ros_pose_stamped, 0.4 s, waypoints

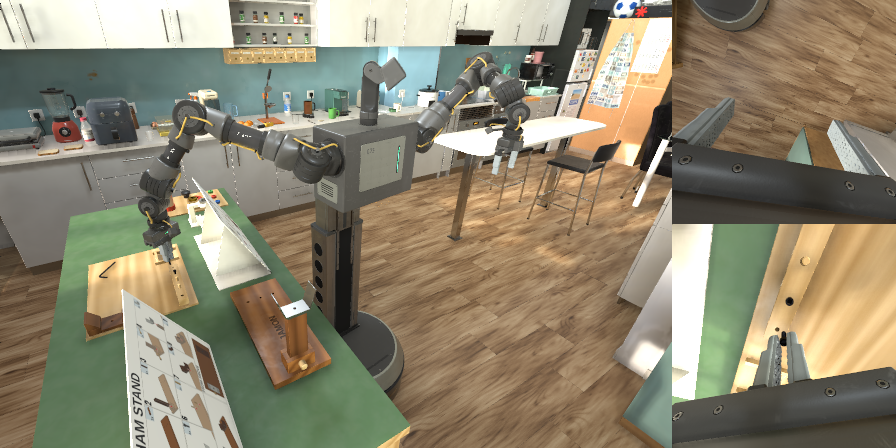R -218 -684 943, 0 0 -100, 45 -89 0, 9. L 343 454 1190, 0 0 -100, 0 100 0, 110. Base. Camera 945 -859 1638, -68 55 -48, 62 78 1
right_pose: {position: {x: -0.2183, y: -0.6842, z: 0.9427}, orientation: {x: 0.973, y: 0.231, z: -0.002, w: 0.002}}
right_gripper: {position: 0.0085}
left_pose: {position: {x: 0.3432, y: 0.4543, z: 1.1903}, orientation: {x: 0.000, y: 1.000, z: 0.000, w: 0.001}}
left_gripper: {position: 0.1100}
base: {forward: 0.0000, left: 0.0000, turn_left: 0.000}

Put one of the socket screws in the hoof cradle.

right_pose: {position: {x: -0.1280, y: -0.7294, z: 0.9840}, orientation: {x: 0.956, y: 0.294, z: -0.002, w: 0.003}}
right_gripper: {position: 0.0000}
left_pose: {position: {x: 0.3441, y: 0.4540, z: 1.1898}, orientation: {x: 0.000, y: 1.000, z: 0.000, w: 0.000}}
base: {forward: 0.0002, left: 0.0000, turn_left: 0.000}
